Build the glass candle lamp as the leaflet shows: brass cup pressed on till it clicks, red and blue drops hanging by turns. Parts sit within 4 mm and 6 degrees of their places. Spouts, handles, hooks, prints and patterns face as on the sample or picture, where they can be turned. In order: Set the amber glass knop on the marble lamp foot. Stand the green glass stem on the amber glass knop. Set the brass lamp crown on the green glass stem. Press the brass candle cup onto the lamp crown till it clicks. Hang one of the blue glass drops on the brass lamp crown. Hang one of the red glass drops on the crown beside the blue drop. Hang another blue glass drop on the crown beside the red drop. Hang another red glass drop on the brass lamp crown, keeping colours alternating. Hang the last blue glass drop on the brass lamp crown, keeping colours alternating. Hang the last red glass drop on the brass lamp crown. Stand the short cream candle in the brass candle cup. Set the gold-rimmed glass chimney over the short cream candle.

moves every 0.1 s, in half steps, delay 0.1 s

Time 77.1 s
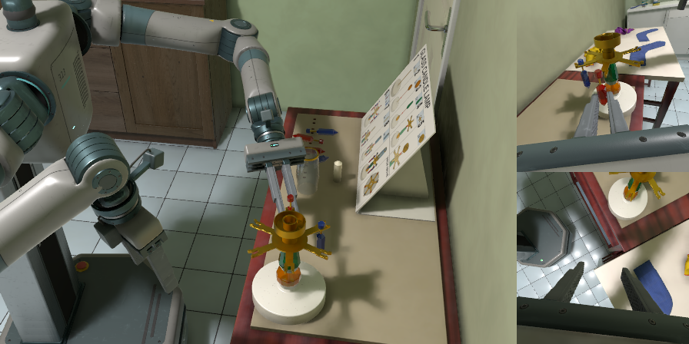C539 R455688416515598515569500428075e373658377 L513713473519542411402500479017e483682616

L497498472
L498498473
L502496474
L517496480
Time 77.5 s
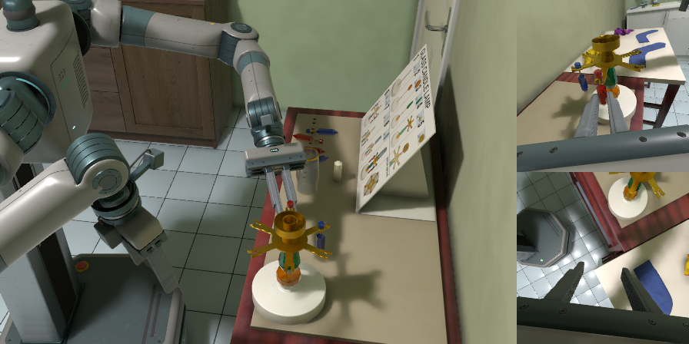C539 R455688415515598515569501428075e373658377 L513713468519542411402500479017e483682611

L531496482
L541496484e509464467
L545496482
L543496478
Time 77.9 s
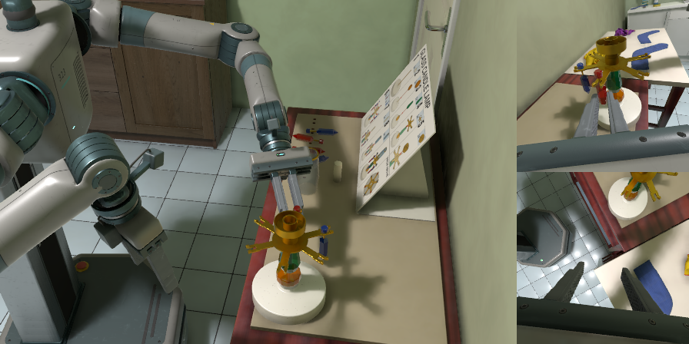C539 R455688416515598515569500428075e373658377 L518713465518542411402499480017e485678606

L539496474
L535498470
L530500465
L522506471
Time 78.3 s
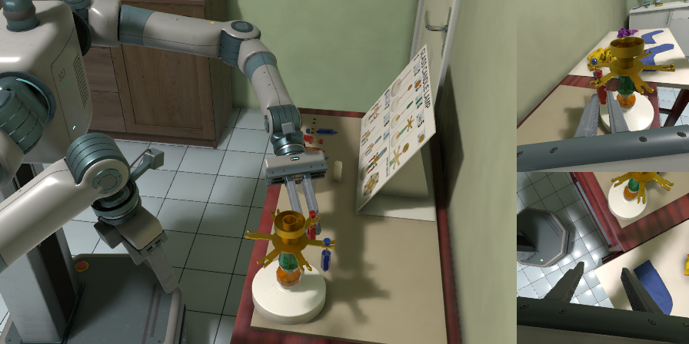C539 R455688415515598515569500428075e373658377 L525713460518542411402499480017e485677599

L511514480
hold
hold
L499500501
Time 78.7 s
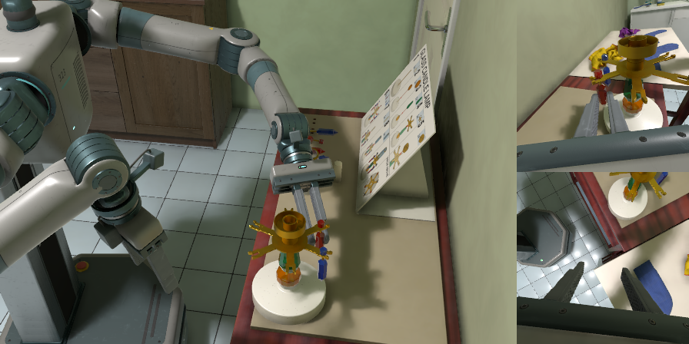C539 R455688415515598515569501428075e373658377 L528715456519542411402499479017e484679596

hold
hold
hold
L497496503500500500510
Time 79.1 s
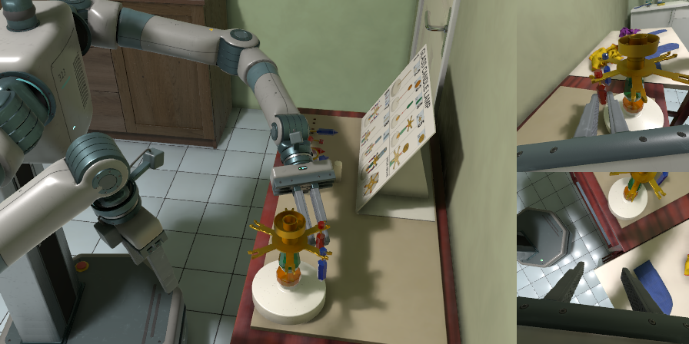C539 R455688416515598515569500428075e373658377 L528715456519542411402500479017e484679596

hold
hold
hold
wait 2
L492498523
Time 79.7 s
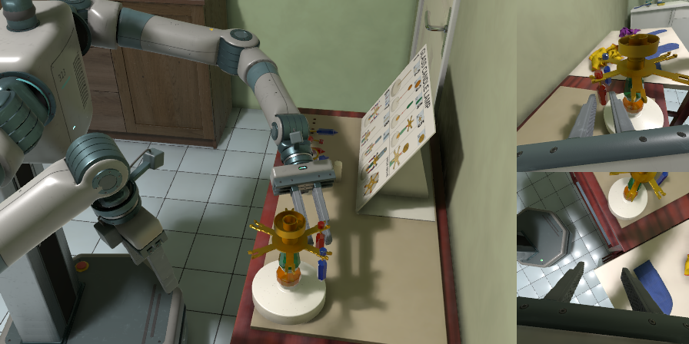C539 R455688415515598515569501428075e373658377 L528715456519542411402499479027e484679596

L488498544501502499500e504490540
L487496565507502493500e507476556
L493488577515506487500e508460558
L508476590528510477500e508434561
